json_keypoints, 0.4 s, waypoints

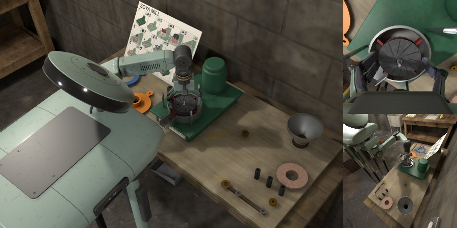R 624 64 132, 0 -1 -100, 62 -78 0, 105. Base. Camera -303 -647 1285, 53 45 -72, 61 -79 -5
{"arm": {"points": [624.0, 64.8, 251.7, 584.9, 113.1, 131.5, 662.7, 15.1, 131.9]}, "base": [0.0, 0.0, 0.000]}

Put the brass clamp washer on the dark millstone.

{"arm": {"points": [604.4, 28.4, 305.6, 574.5, 59.3, 185.7, 632.8, -2.8, 185.4]}, "base": [0.1, -0.2, 0.000]}
